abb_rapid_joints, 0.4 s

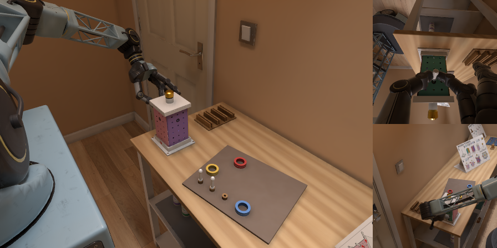R joints -80 84 -57 63 30 83 35, 567 514 961, 4 -64 -77, 100 2 4, 4, tips 0 -15 175, 30 97 176, 0 12 177, -30 95 176. Torso joints 684. Base. Camera 158 -308 1474, 46 68 -57, 81 -58 -3
MoveAbsJ [-79.7,83.5,-57.0,63.0,29.9,82.6,34.7], vmax, fine, tool0;
g_MoveTo 3.8;
Set_thumb [0.0,-15.0,175.0];
Set_index [30.3,97.1,175.8];
Set_middle [0.0,12.2,177.5];
Set_ring [-30.3,95.4,176.4];
Set_torso [684.3];
Set_base [0.0,0.0,0.0];

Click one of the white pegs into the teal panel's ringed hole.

MoveAbsJ [-80.7,82.6,-56.9,67.3,29.7,79.4,33.3], vmax, fine, tool0;
g_MoveTo 0.0;
Set_thumb [0.0,-1.7,169.4];
Set_index [30.3,96.7,175.9];
Set_middle [0.0,-9.1,167.7];
